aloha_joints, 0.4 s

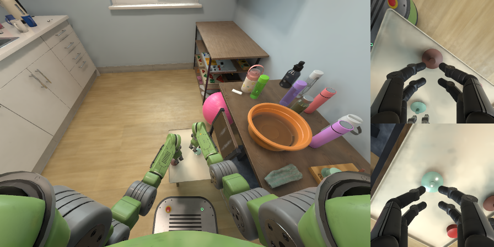R joints -14 12 26 42 151 95 30, 528 -84 513, 0 0 -100, -72 70 0, 24, tips 19 -20 147, 18 20 146, -18 20 147, -18 -20 146. L joints -20 -11 42 52 149 100 28, 442 68 515, 0 0 -100, 78 63 0, 25, tips 18 21 147, 18 -21 147, -18 -21 147, -18 20 147. Torso joints 545. Base. Head 0 53. Camera 107 0 1383, 60 0 -80, 0 -100 0
[-0.347, -0.193, 0.736, 0.906, 2.602, 1.742, 0.490, 0.20, 0.018, 0.021, 0.147, 0.018, -0.021, 0.147, -0.018, -0.021, 0.147, -0.018, 0.020, 0.147, -0.250, 0.206, 0.449, 0.740, 2.639, 1.662, 0.518, 0.19, 0.019, -0.020, 0.147, 0.018, 0.020, 0.146, -0.018, 0.020, 0.147, -0.018, -0.020, 0.146, 0.545, 0.000, 0.000, 0.000, 0.000, 0.929]

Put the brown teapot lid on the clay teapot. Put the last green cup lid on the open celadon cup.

[-0.341, -0.137, 0.641, 0.860, 2.661, 1.617, 0.538, 0.20, 0.018, 0.021, 0.147, 0.018, -0.020, 0.147, -0.018, -0.020, 0.146, -0.018, 0.020, 0.147, -0.250, 0.293, 0.336, 0.661, 2.693, 1.533, 0.571, 0.19, 0.019, -0.020, 0.146, 0.018, 0.020, 0.146, -0.018, 0.020, 0.146, -0.018, -0.021, 0.146, 0.545, 0.000, 0.000, 0.000, -0.001, 0.929]
